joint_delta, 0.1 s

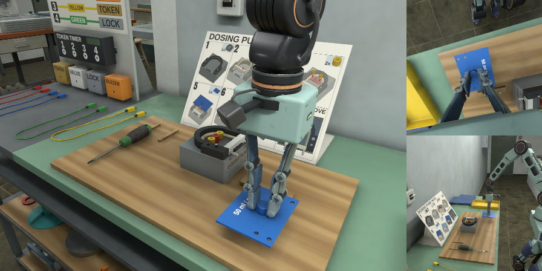R joints 41 33 12 111 -11 36 -22, 421 -243 893, 1 -1 -100, 0 100 -1, 20. Torso joints 377. Base. Camera 65 -375 1191, 73 51 -45, 57 -82 0

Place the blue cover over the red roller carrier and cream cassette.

R506469509492513541491490 B500500500
